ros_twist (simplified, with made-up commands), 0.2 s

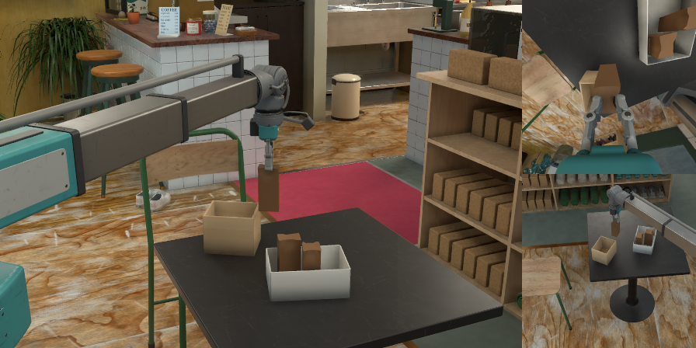R 161 967 232, 0 0 -100, 30 -95 0, 18. Camera 705 -384 712, -36 87 -33, 92 38 -1

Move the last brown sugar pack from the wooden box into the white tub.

twist: {linear: {x: 0.215, y: -0.098, z: -0.001}, angular: {x: 0.01, y: 0.01, z: 0.19}}
gripper: {position: 0.018}
